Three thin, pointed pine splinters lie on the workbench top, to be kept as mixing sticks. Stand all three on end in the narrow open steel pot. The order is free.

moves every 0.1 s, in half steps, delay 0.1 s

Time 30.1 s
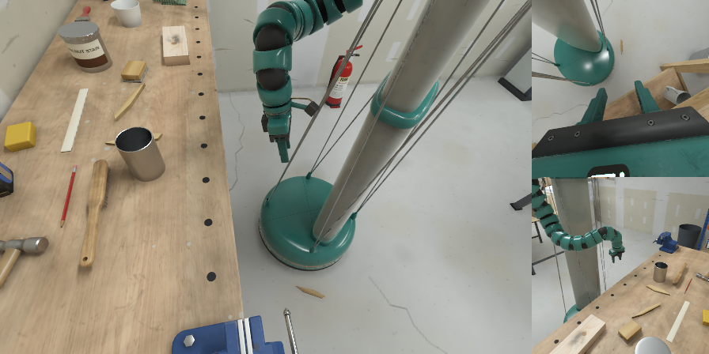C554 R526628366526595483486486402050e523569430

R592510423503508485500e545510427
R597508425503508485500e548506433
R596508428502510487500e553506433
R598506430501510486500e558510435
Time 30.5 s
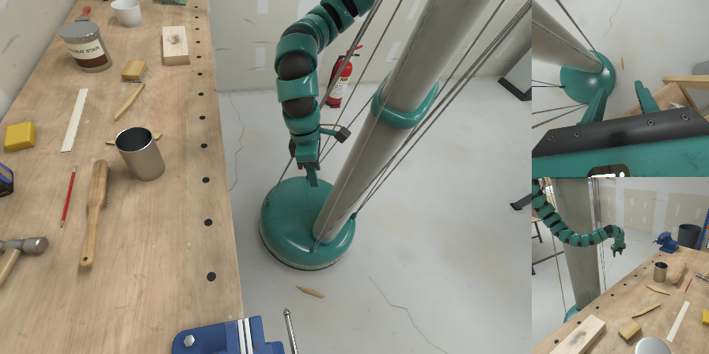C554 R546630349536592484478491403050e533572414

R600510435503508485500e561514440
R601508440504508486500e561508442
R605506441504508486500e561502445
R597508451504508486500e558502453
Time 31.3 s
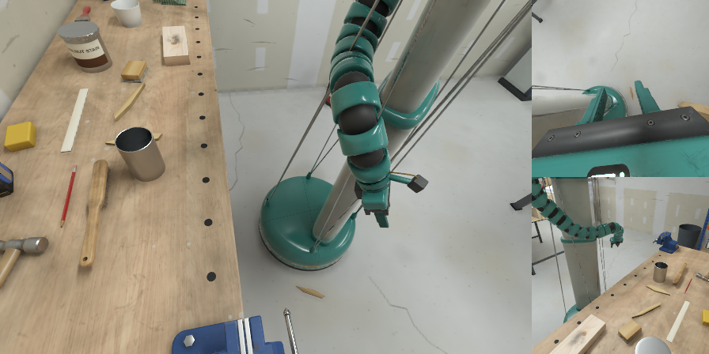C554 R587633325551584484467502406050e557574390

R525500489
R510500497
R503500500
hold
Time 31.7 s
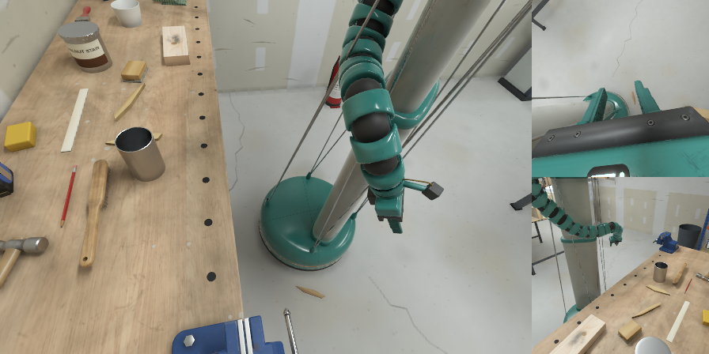C554 R593633323553583483465503406050e561574388

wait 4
R497500503
hold
hold
hold
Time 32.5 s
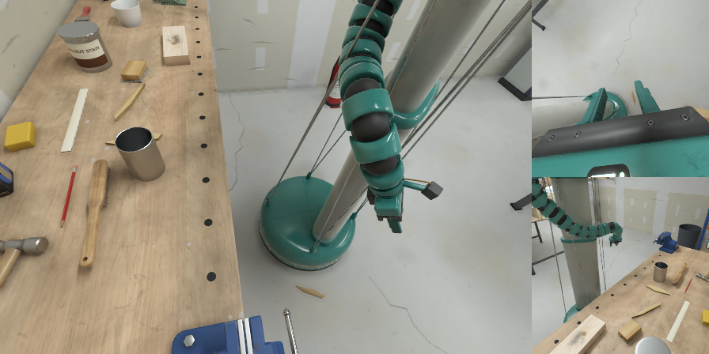C554 R593633323553583483465503406050e561574388

hold
R499500498500500497500
R499502496500502497500
R499504493500504494500
R501506489501506492500
R501506483501508492500
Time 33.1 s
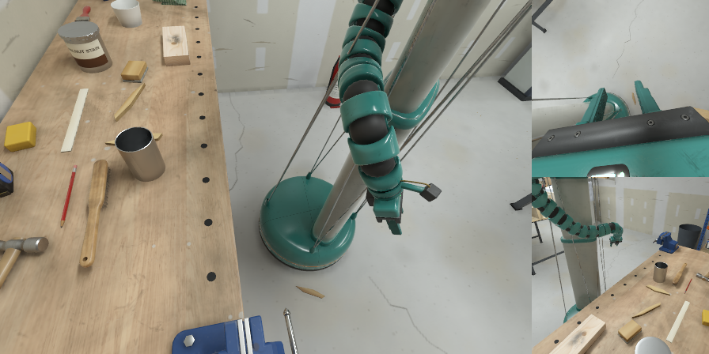C554 R593634322555582483464504407050e560574387

R503506479499508490500
R505508478499510490500
R506510479501510489500e497502487
R509508479501510489500
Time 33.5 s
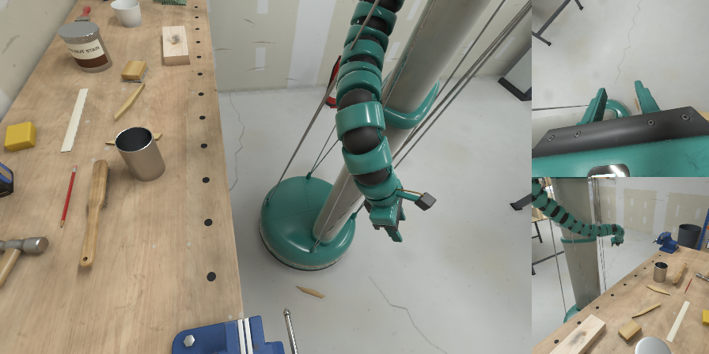C554 R593636317560578480459507409050e560573384

R510506478501508489500
R513506478501508492500
R515504484501506492500
R515500487499504493500e491482484
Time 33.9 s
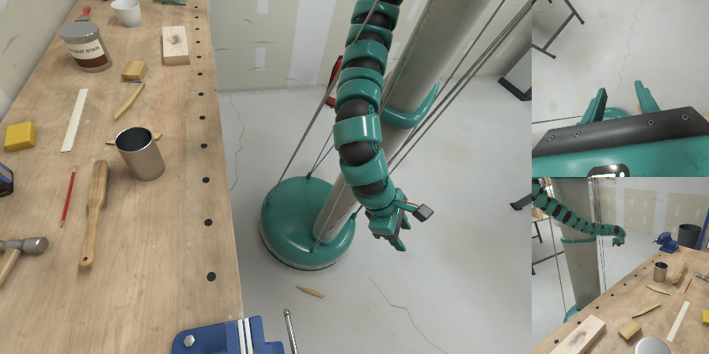C554 R596638313564573477454512412050e559571379

R512498490e487474482
R510494494e487468482
R509498498498500504500e491468484
R504496505500496506500e490462485
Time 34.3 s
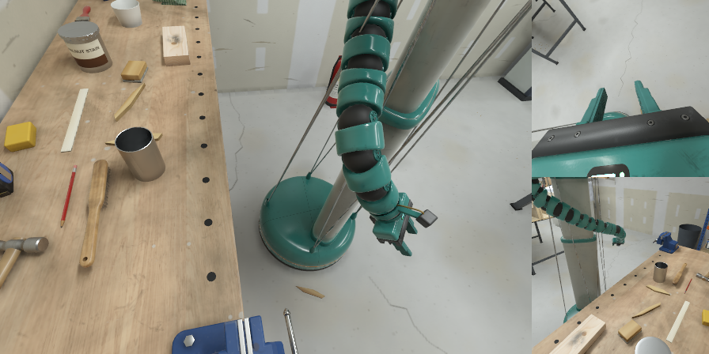C554 R599638310566571475453513413050e557566375

R499496511498494507500
R496500520499494508500
R490500522499494511500
R485502526499492511500
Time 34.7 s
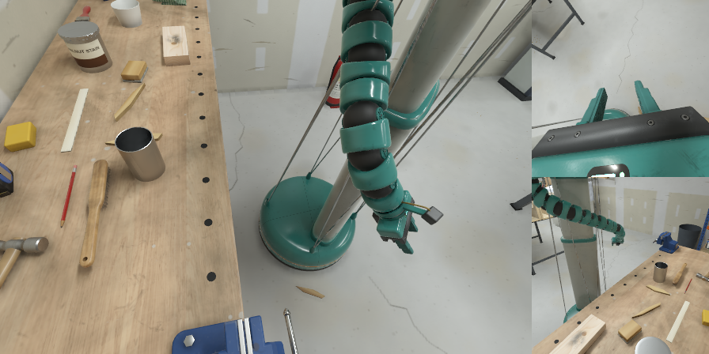C554 R599638312563574477455510411050e555559373

R483506530499490511500
R481504527499492511500
R483506530500492513500
R484506527501494510500
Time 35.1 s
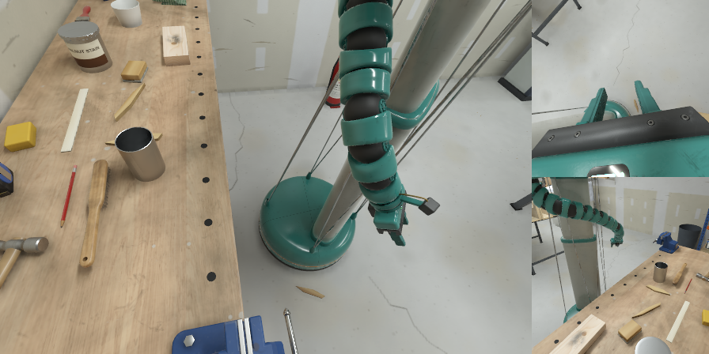C554 R596639318558579480460506409050e552551372

R485506523501494507500
R489504518500496506500
R492502509501498504500
hold
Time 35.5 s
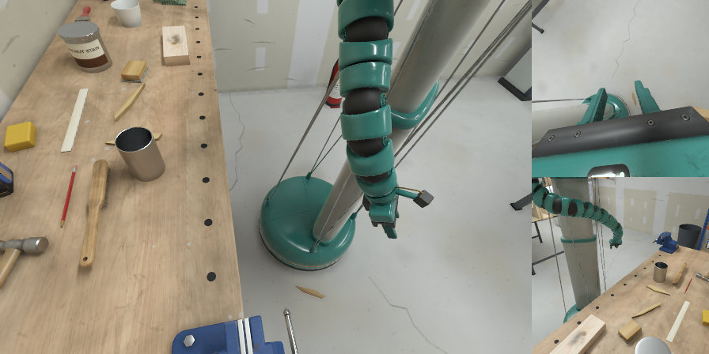C554 R593640322554582482463503407050e551548373

hold
hold
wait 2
R503500503
hold
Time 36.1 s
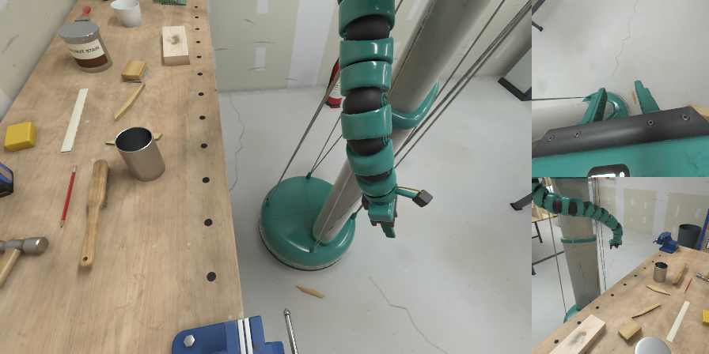C554 R592640323553583483463504407050e551547372

hold
hold
hold
R500504503
R500510503e498516507
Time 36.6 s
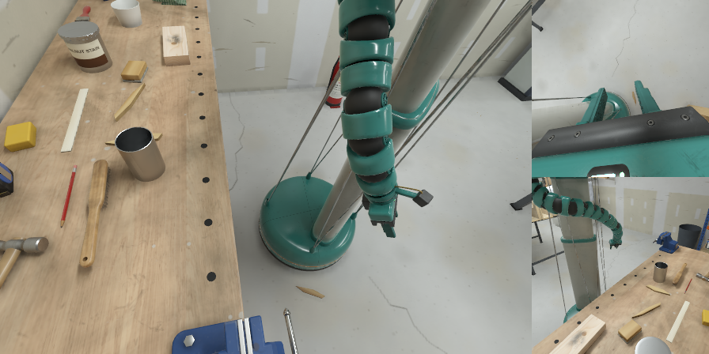C554 R593640323553583483463504407050e551547372

R501518502e500522506
R500522500e498526501
R497528500e497530500
R497536500e498536501
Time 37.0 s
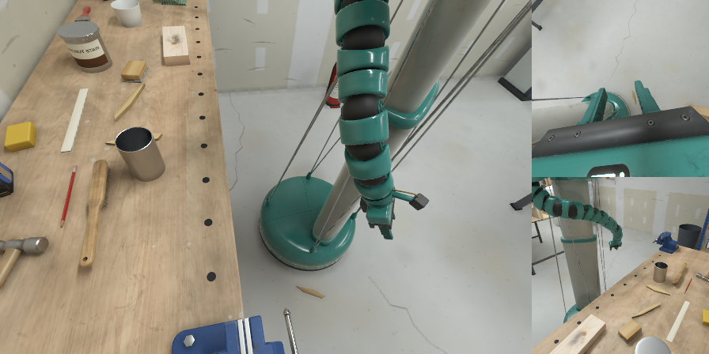C554 R593645323553583483463504407050e551552373

R500542500e500542500
R500546500e500548500
R500552500e501554502
R500554500e501556502
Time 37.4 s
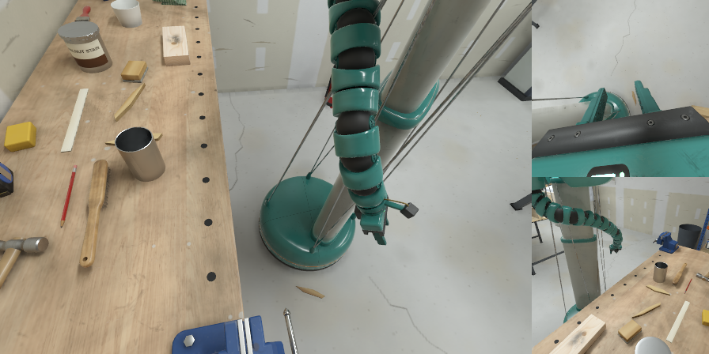C554 R593655323553583483463504407050e551561373

R500550500e501550502
R500546500e500546500
R501544502e500542500
R501546502e500544500
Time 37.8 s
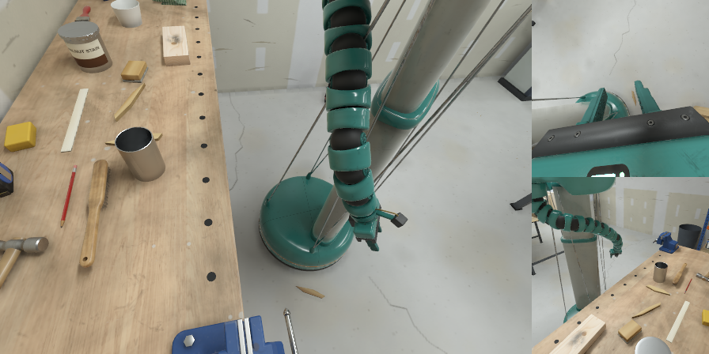C554 R593666323553583483463504407050e551572373

R498544501e500546500
R498538501e498538501
R500538500e500538500
R501542502e500544500
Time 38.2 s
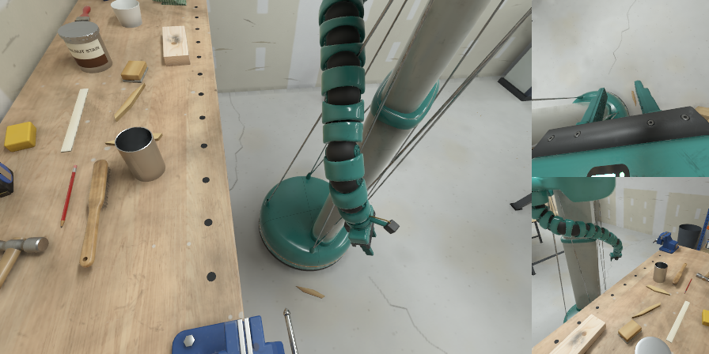C554 R593674323553583483463504407050e551581373

R501542502e500542500
R500544500e500544500
R500546500e500546500
R498546501e500548500
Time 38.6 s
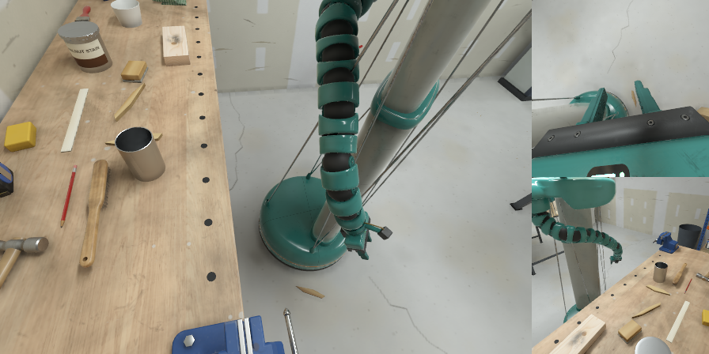C554 R593683323553583483463504407050e551591373

R498540501e500540500
R500534500e500534500
R501538502e500538500
R501540502e498542501
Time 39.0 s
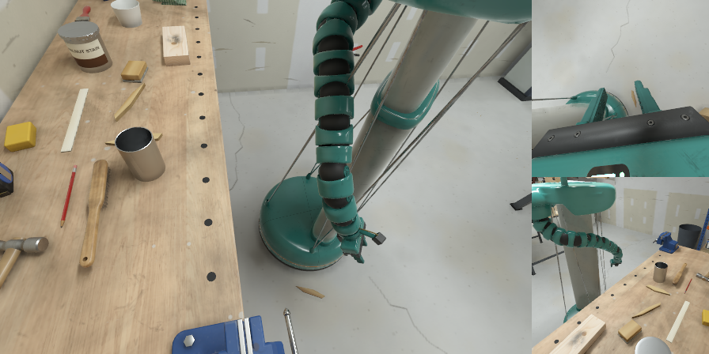C554 R593693323553583483463504407050e551600373

R500544500e500544500
R500546500e500546500
R498546501e500546500
R498542501e500542500
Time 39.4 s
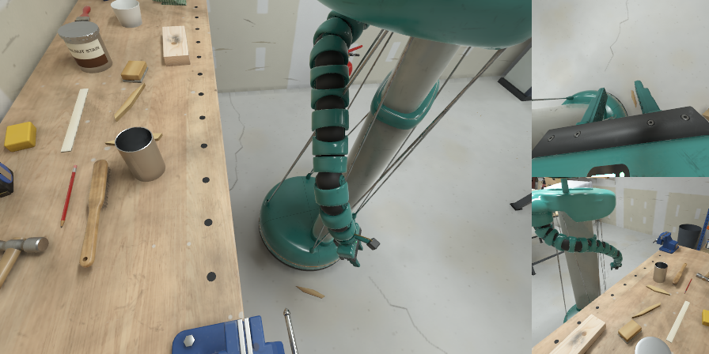C554 R593703323553583483463504407050e551609373

R500538500e500538500
R501540502e500540500
R500542500e498542501
R500544500e498546501
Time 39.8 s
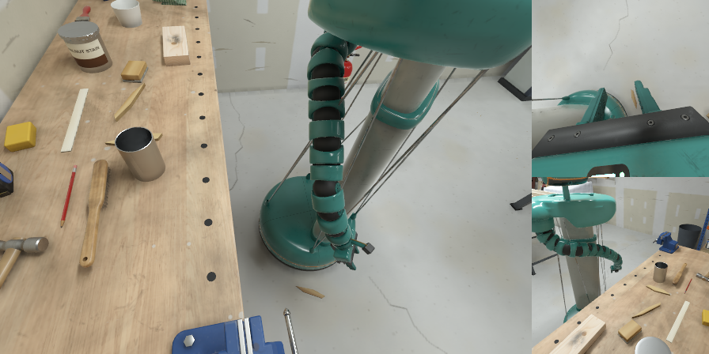C554 R593712323553583483463504407050e551618373

R500546500e500546500
R498546501e500546500
R498540501e500540500
R501534502e500534500
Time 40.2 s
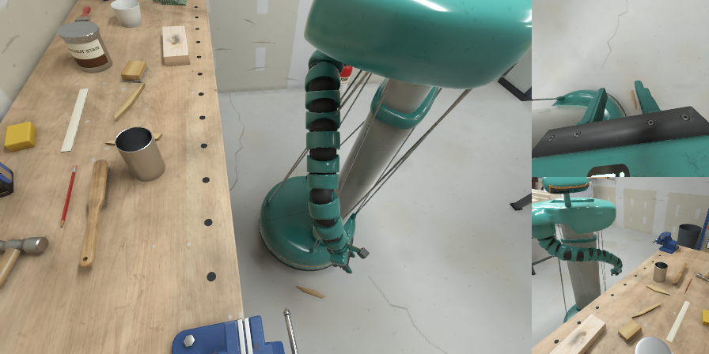C554 R593722323553583483463504407050e551628373

R501538502e500540500
R500540500e500542500
R500540500e500542500
R500540500e500540500
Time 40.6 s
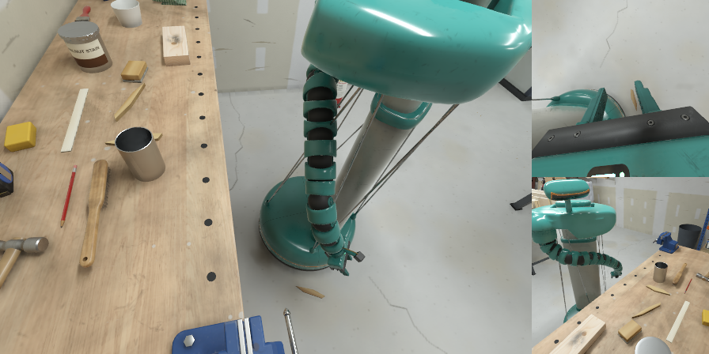C554 R593729323553583483463504407050e551637373

R498540501e500538500
R500534500e500534500
R500526500e497526500
R500520500e497520500
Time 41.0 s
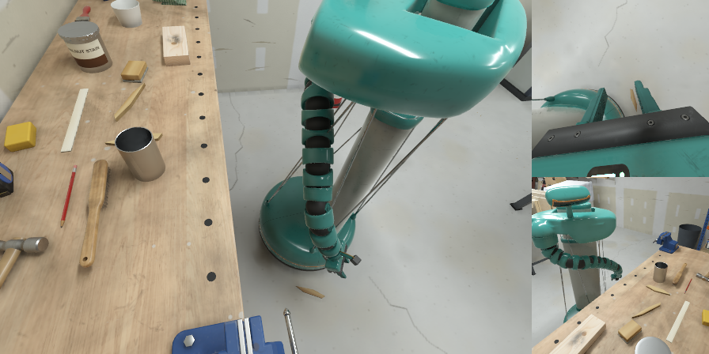C554 R593738323553583483463504407050e551645373

R498512501
R500506503
R501504502
hold
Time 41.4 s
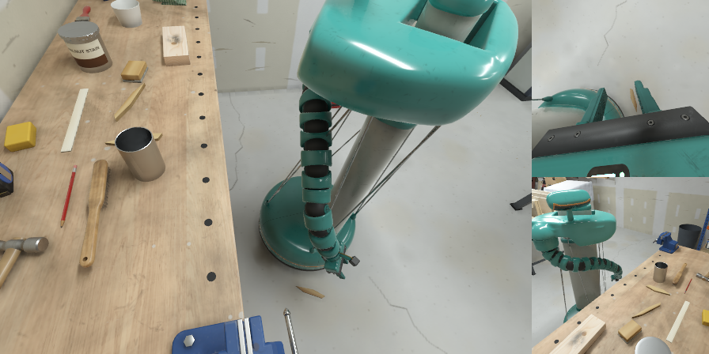C554 R593740323553583483463504407050e550647373

hold
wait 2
R498504501
R498512501e500512500
R500520500e500520500
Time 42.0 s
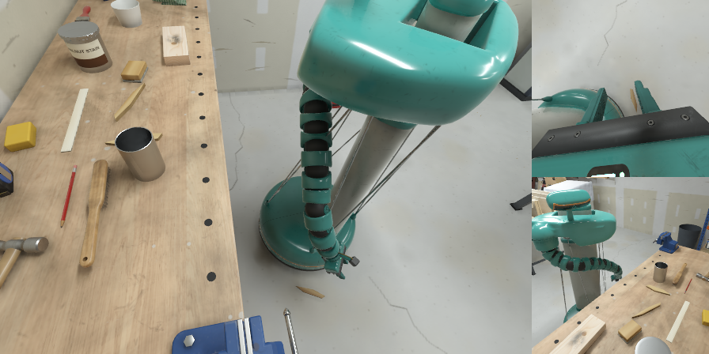C554 R593741323553583483463504407050e551648373

R500526500e500526500
R500532500e500532500
R500538500e500540500
R500546500e501546502
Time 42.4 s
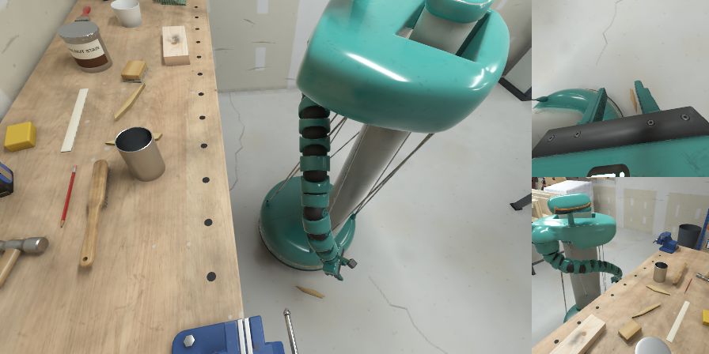C554 R593747323553583483463504407050e551654373

R498552501e501552502
R500548500e501550502
R500544500e501544502
R501538502e500538500
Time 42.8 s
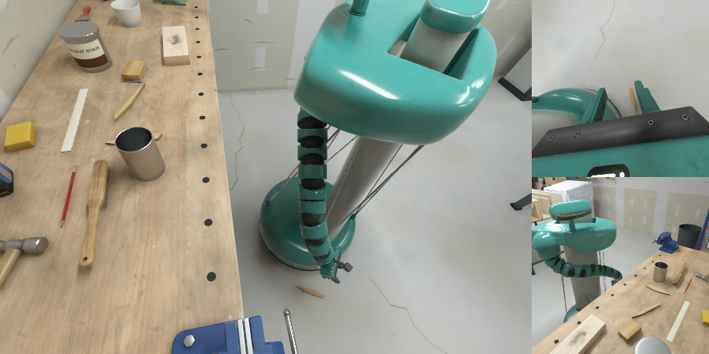C554 R593758323553583483463504407050e551664373

R501538502e500538500
R500542500e500542500
R500544500e500546500
R500544500e500546500
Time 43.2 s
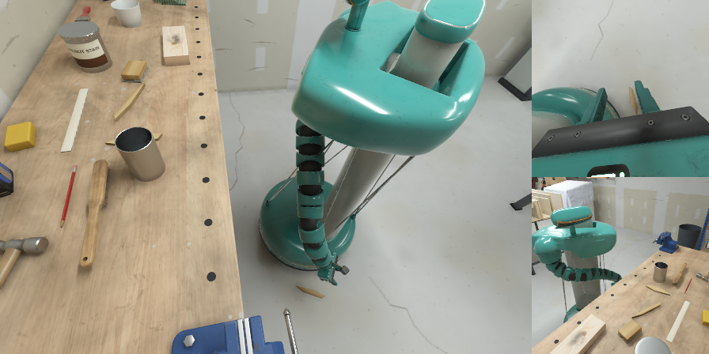C554 R593766323553583483463504407050e551673373

R500540500e500542500
R500538500e500538500
R500542500e500542500
R500542500e500542500
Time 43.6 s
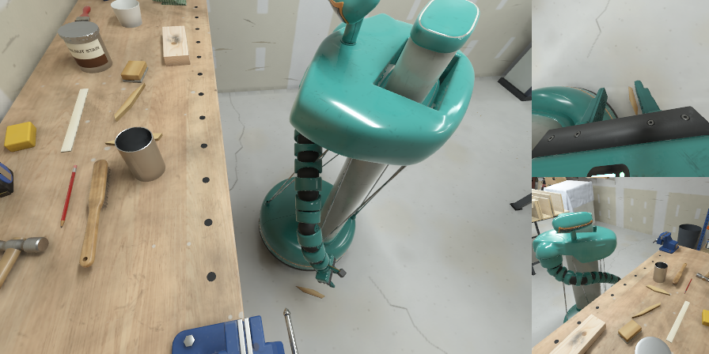C554 R593775323553583483463504407050e551682373

R501544502e500544500
R500544500e500544500
R500546500e500548500
R500542500e500544500
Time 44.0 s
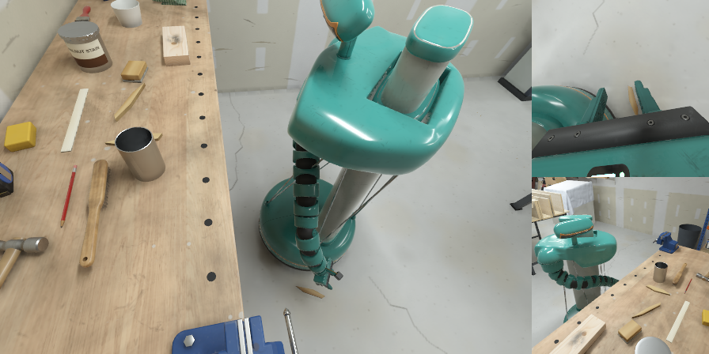C554 R593786323553583483463504407050e551692373

R500540500e500540500
R500542500e500542500
R500546500e500544500
R500544500e500544500
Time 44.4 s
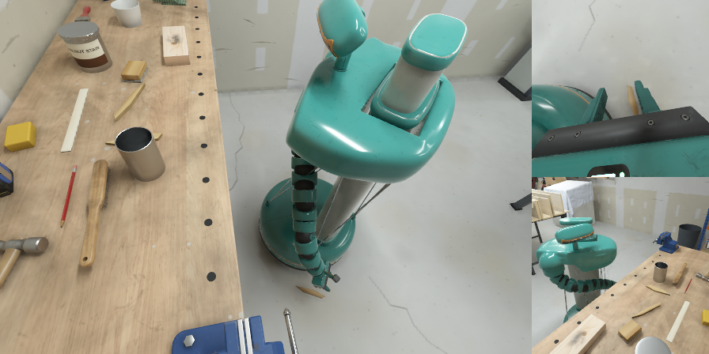C554 R593794323553583483463504407050e551701373

R500544500e498544501
R500546500e498546501
R498548501e500548500
R500540500e500542500
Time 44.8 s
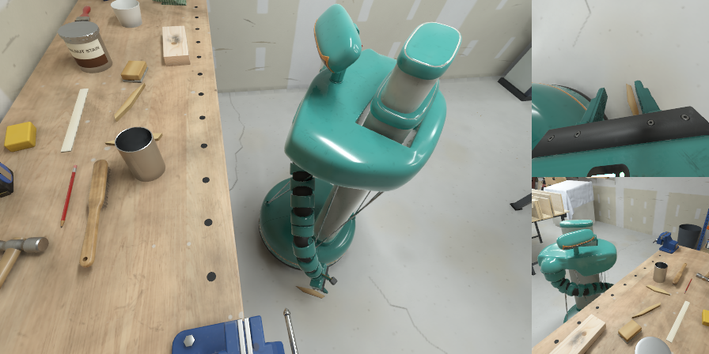C554 R593805323553583483463504407050e551711373

R500540500e500540500
R500542500e500542500
R500544500e500544500
R500544500e500544500
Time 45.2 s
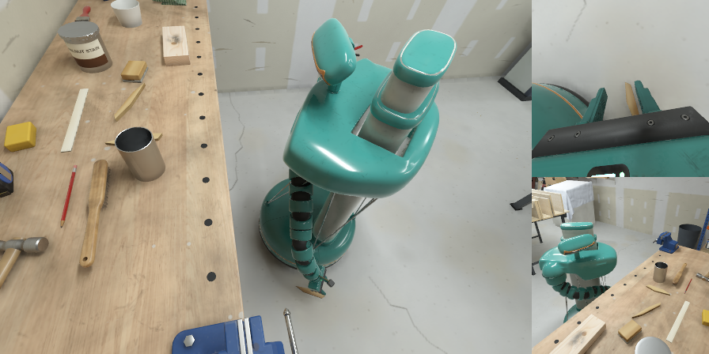C554 R593814323553583483463504407050e551720373

R500546500e500546500
R500542500e498544501
R500536500e498536501
R500530500e497528500
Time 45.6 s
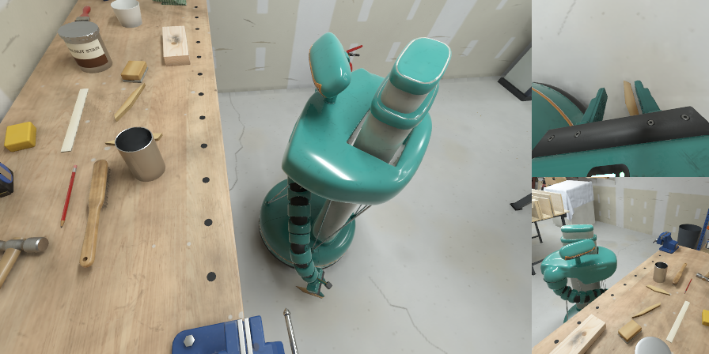C554 R593823323553583483463504407050e551730373

R498522501
R498516501e498516501
hold
hold
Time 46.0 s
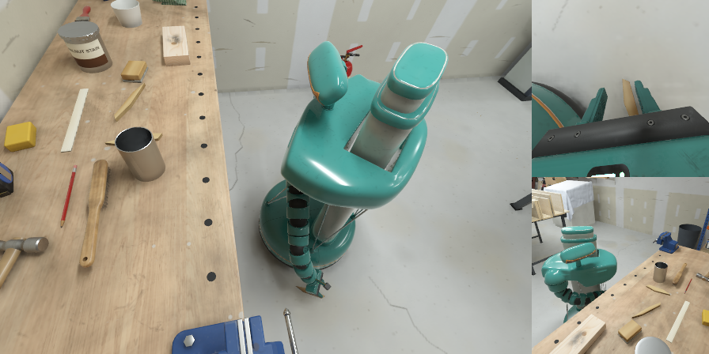C554 R593827323553583482463504407050e550735373

hold
hold
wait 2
R500506500
R500520500e501522502
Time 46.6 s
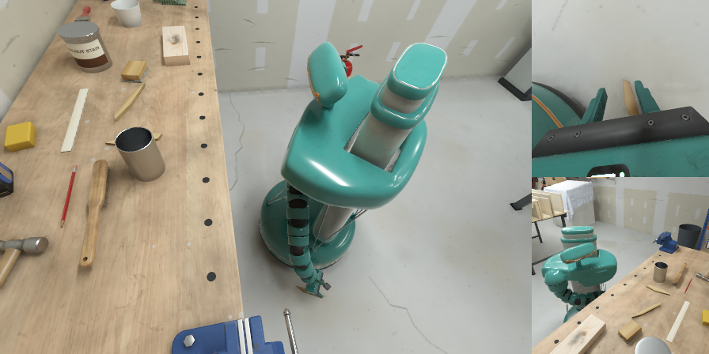C554 R593828323553583483463504407050e551735373

R500536500e501536502
R499542498e500542500
R499536498e499536498
R499522498e499522498
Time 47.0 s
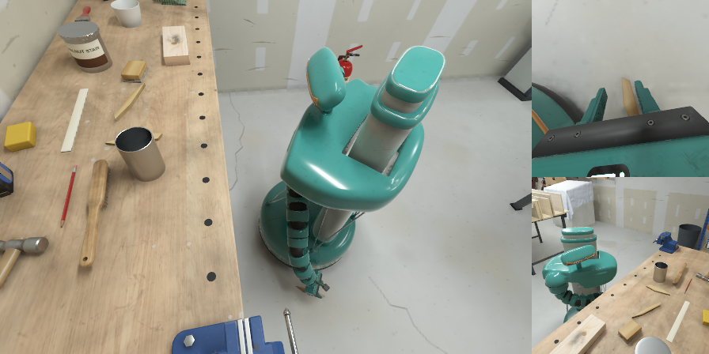C554 R593834323553583483464504407050e551742373

hold
hold
hold
R501502502
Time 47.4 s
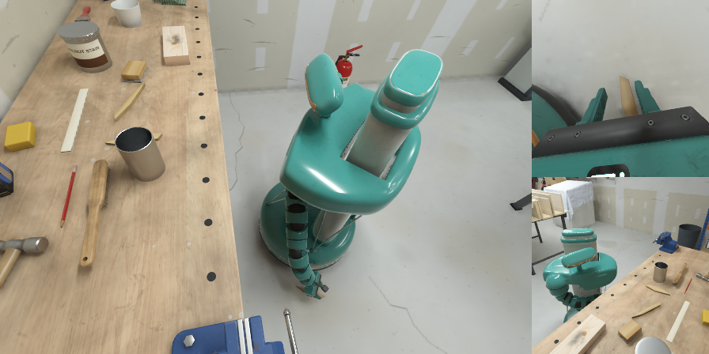C554 R593837323553583483463504407050e551745373

hold
R500502500
R500504500
R500508500e500508500
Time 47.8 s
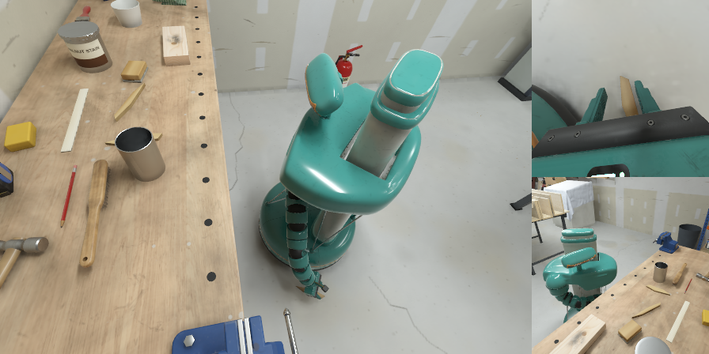C554 R593838323553583483463504407050e551745373

hold
hold
hold
hold
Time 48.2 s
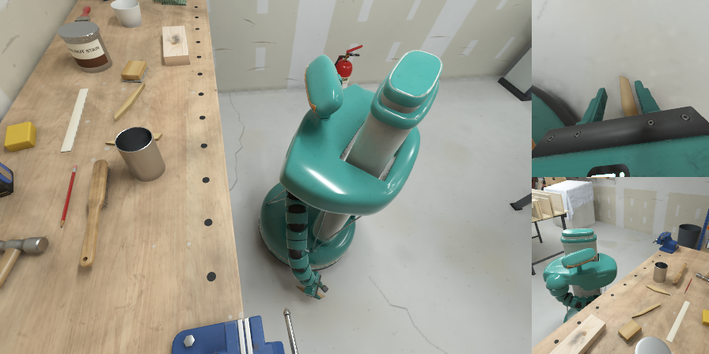C554 R593839323553583483463504407050e551746373

hold
Re503490492
Re505484485
Re507484484
Re508486482
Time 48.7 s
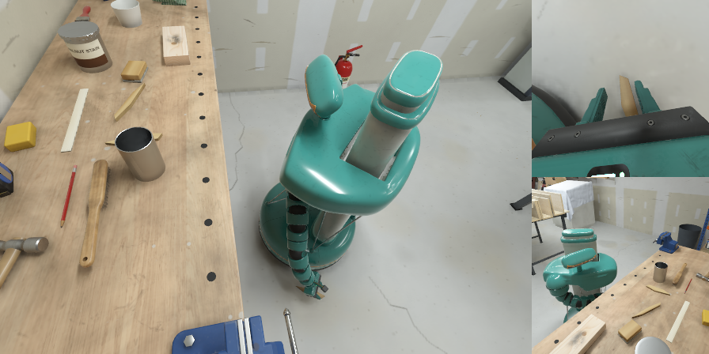C554 R593839323553583483463504407050e551744371

Re510482481
Re511482482
Re513484481
R501502502498498501496
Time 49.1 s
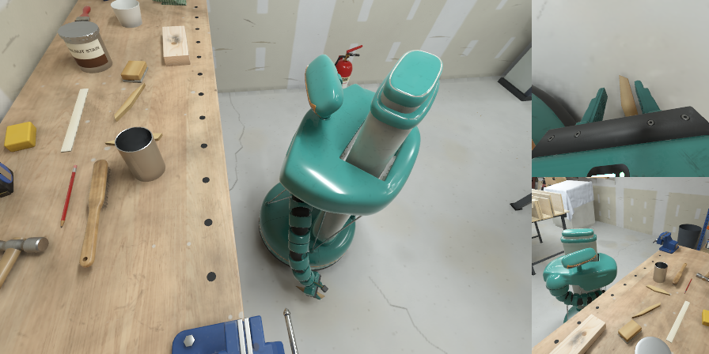C554 R593839323553583482463504407050e553741368

R497504500498498504500
R494508500498498504500
R494510500498498504500
R494512500498498504500
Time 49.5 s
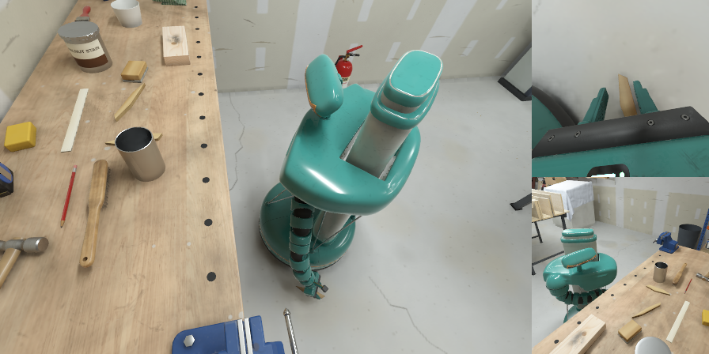C554 R592840323552584482465502407046e554740366

R494512500498498504500
R496512501498498504500
R497512500
R499510498500498503500
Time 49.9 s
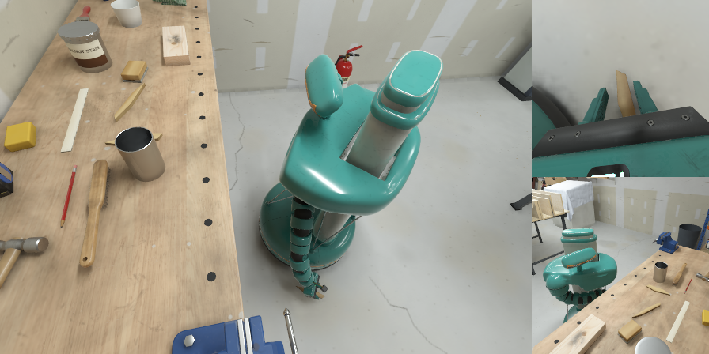C554 R591843323550585482466500406046e555742366

R499510498498498504500
R499510498
R497512500500500503500
R499512498498498504500
